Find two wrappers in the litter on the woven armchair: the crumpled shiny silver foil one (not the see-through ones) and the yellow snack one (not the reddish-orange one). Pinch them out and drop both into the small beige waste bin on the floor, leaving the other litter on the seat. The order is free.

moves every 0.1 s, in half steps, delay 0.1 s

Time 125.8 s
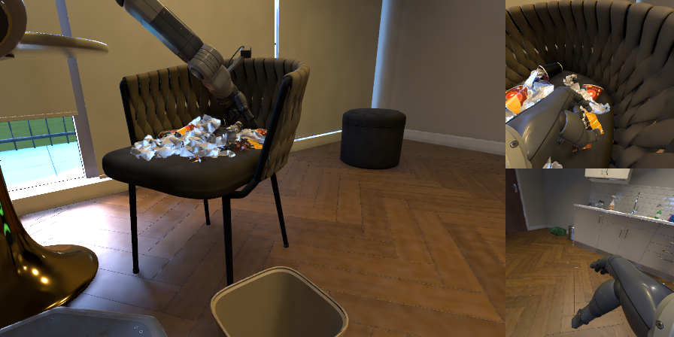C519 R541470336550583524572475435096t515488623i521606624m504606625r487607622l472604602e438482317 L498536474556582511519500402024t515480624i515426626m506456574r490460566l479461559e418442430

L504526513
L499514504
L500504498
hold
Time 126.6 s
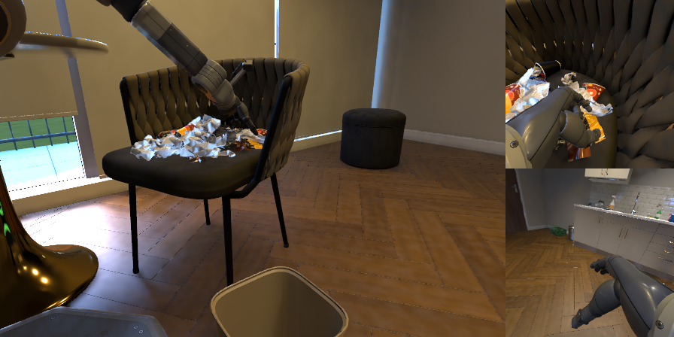C519 R541470336550583524572475435096t515488623i521606624m504606625r487607622l472604602e438482317 L499543478556582514521502402024t515480624i515426626m506456574r490460566l479461559e421449427

L498538500
L498536498500498500500
L498528500500496500500
L500518500
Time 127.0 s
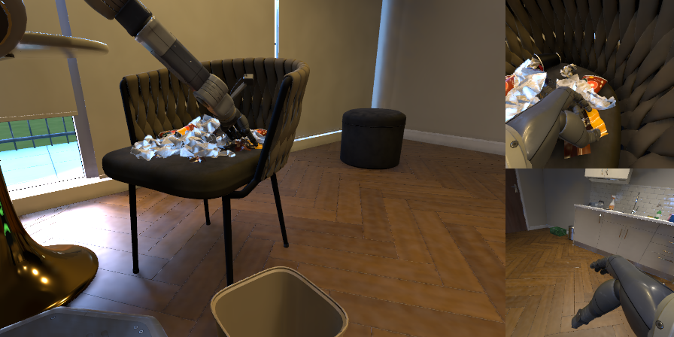C519 R541470336550583524572475435096t515488623i521606624m504606625r487607622l472604602e438482317 L499552478555582515523502403024t515480624i515426626m506456574r490460566l479461559e425458423

L500512500
hold
L501510496
Lt497498500
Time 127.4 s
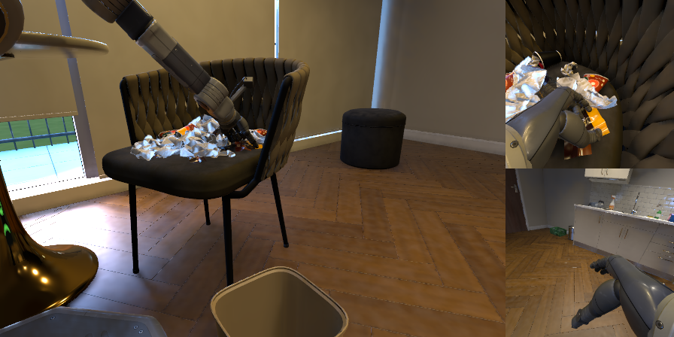C519 R541470336550583524572475435096t515488623i521606624m504606625r487607622l472604602e438482317 L498553478556582515524501403025t517481624i515427625m506456574r490460566l479461559e425459422

Lt496498500
hold
L503506496t495498500
L503504496t496495500i499504500
Lt497495500i499505500
Lt498495500i500505500
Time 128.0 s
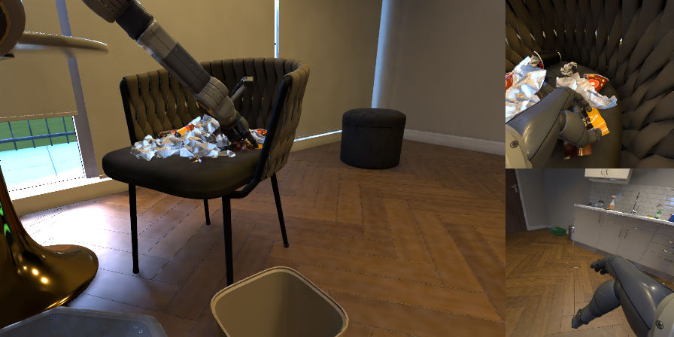C519 R541470336550583524572475435096t515488623i521606624m504606625r487607622l472604602e438482317 L498552478556582515524501403023t517480625i515427626m506456574r490460566l479461559e425458422

Lt498494500i500506500
Li500506500
Lt498493500i500506500
Lt498492499i501506500
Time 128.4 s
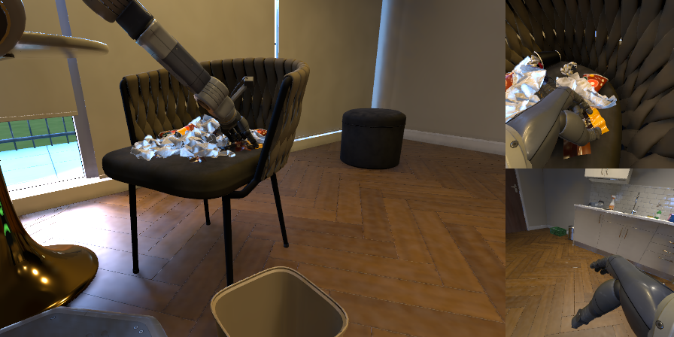C519 R541470336550583524572475435096t515488623i521606624m504606625r487607622l472604602e438482317 L499552478556582515524501403018t517478625i515434626m506457574r490460566l479461559e425458422

Lt498492499i501507500
Lt498492499i501507500
Li500507499
Lt498495499i501508499
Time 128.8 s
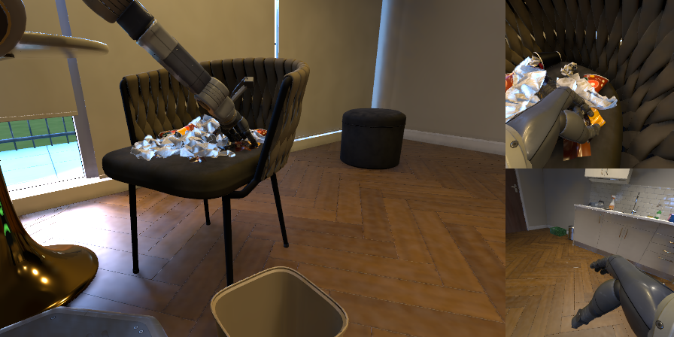C519 R541470336550583524572475435096t515488623i521606624m504606625r487607622l472604602e438482317 L498552479555582515524502403008t517471625i516440626m506457574r490460566l479461559e426458422

Lt498495499i501507499
Li501505500
Lt497496500i500505499
Lt497496500i500505499
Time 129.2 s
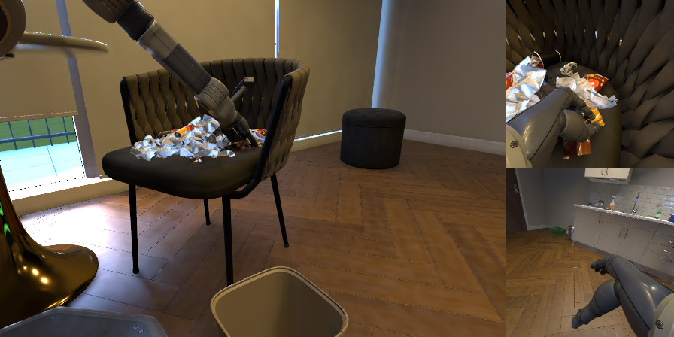C519 R541470336550583524572475435096t515488623i521606624m504606625r487607622l472604602e438482317 L499553478555582515524502403000t518467624i517447626m506457574r490460566l479461559e426458422

Lt497495500i500505498
Lt497493500
Lt497492499
Lt498494498i501504499
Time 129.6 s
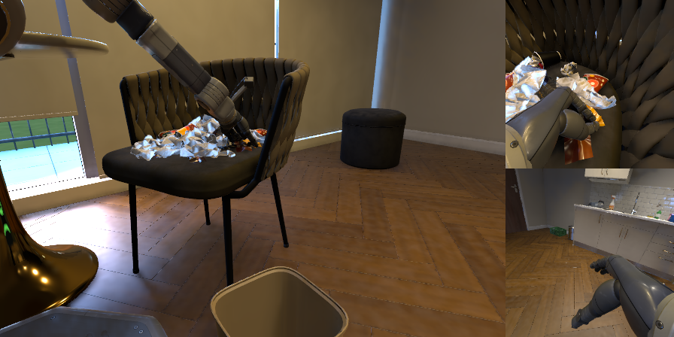C519 R541470336550583524572475435096t515488623i521606624m504606625r487607622l472604602e438482317 L499552478555582515524502403000t518466626i517452625m506457574r490460566l479461559e425458422

Lt498486495i502510496m500500499r500500499l500500499
Lt499480493i503516493m500500497r500500497l501500497
Lt499478492i503518491
Lm500500497r500500497l501499497
